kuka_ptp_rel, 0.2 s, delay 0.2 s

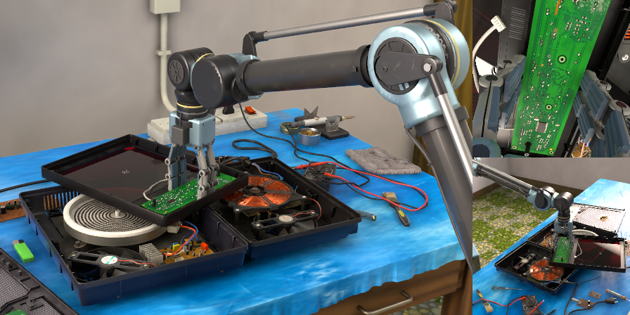R joints -42 34 107 -1 90 78, 857 532 89, 0 -1 -100, -59 -81 0, 65. Camera -644 451 772, 92 -1 -38, 1 -100 4

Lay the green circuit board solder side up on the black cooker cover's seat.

PTP_REL {A1 -0.03, A2 -0.12, A3 -0.59, A4 0.00, A5 0.00, A6 0.03}
GRIP(79.9)
